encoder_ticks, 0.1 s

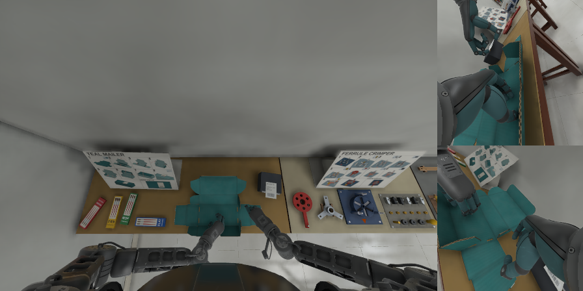R joints -14 61 -71 115 -61 -35 91, 158 -173 840, 15 6 -99, 80 58 16, 25, tips 16 19 106, 16 75 107, 6 43 74, -10 40 66. L joints -1 31 -95 95 -58 -53 58, 115 20 779, 39 15 -91, -49 87 -7, 31, tips 13 -23 124, 21 -69 126, 4 -70 125, -12 -70 122. Torso joints 558. Base. Head 0 69. Camera 216 0 1696, 36 0 -93, 0 -100 0
1883,2740,1241,3358,1359,1652,3083,25,16,19,106,16,75,107,6,43,74,-10,40,66,2038,2400,967,3125,1387,1447,2712,31,13,-23,124,21,-69,126,4,-70,125,-12,-70,122,558,0,0,2048,2047,2830

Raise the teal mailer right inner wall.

1942,2752,1176,3322,1287,1661,3131,26,16,19,106,16,75,108,6,43,74,-10,40,66,2041,2394,970,3098,1397,1453,2716,50,22,-12,126,24,-85,128,4,-69,125,-13,-71,122,556,0,0,2048,2048,2830
